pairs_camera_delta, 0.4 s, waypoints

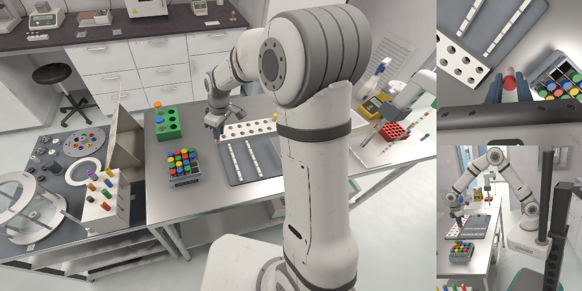R 2 -44 754, 0 63 78, -51 67 -54, 21. Base. Head 13 51. Camera 700, 0 -63 -78

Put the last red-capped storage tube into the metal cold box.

position x=-92 y=+61 z=-56 rotation rx=-0.5 ry=-0.3 rz=-0.4 grip=-5 | base forward=+0 left=+0 turn_left=+0.0
